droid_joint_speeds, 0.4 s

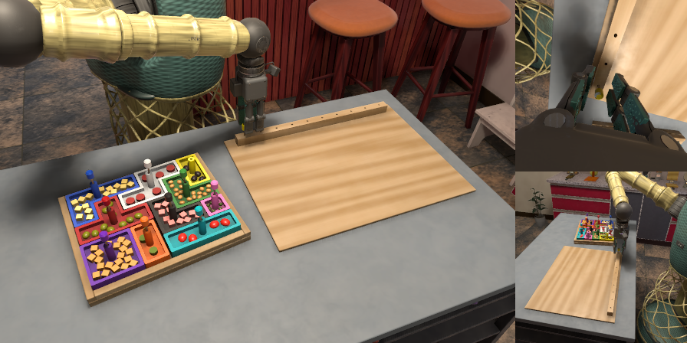R joints 121 47 62 136 -78 -73 17, 503 -128 73, 0 0 -100, 91 -42 0, 32. Torso joints 559. Base. Camera 1127 -778 748, -49 53 -69, 73 69 2

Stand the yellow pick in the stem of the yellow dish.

[0.00, 0.00, 0.00, 0.00, 0.00, 0.00, 0.00, 0.94, 0.000, 0.000, 0.000, 0.000]
